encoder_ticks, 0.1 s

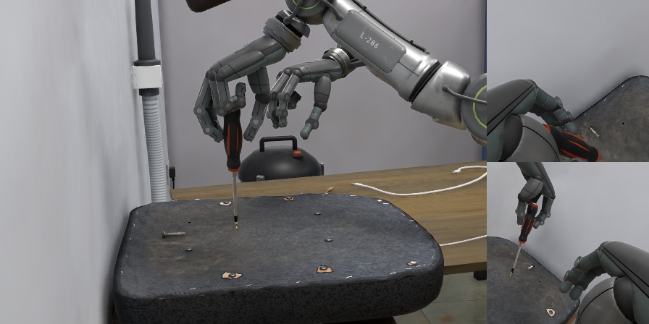R joints 48 12 81 48 -67 -18, 829 -82 374, 27 41 -87, 70 54 47, 44, tips 18 24 148, 28 86 149, 8 86 149, -12 48 79, -26 47 71. L joints 66 10 63 -1 -88 20, 900 180 416, 8 3 -100, -99 -15 -8, 31, tips 17 -32 147, 28 -79 148, 8 -81 149, -12 -48 69, -26 -49 63. Torso joints 480. Camera 677 1450 672, 16 -96 -23, -99 -15 -4
2591,2184,2968,2594,1281,1843,44,18,24,148,28,86,149,8,86,149,-12,48,79,-26,47,71,2804,2157,2763,2039,1049,2281,31,17,-32,147,28,-79,148,8,-81,149,-12,-48,69,-26,-49,63,480

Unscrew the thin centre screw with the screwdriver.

2591,2184,2968,2593,1281,1843,44,18,24,148,28,86,149,8,87,148,-12,48,78,-25,47,71,2814,2213,2712,2280,1128,1998,33,17,-30,148,28,-80,148,7,-82,149,-12,-48,74,-25,-47,69,480
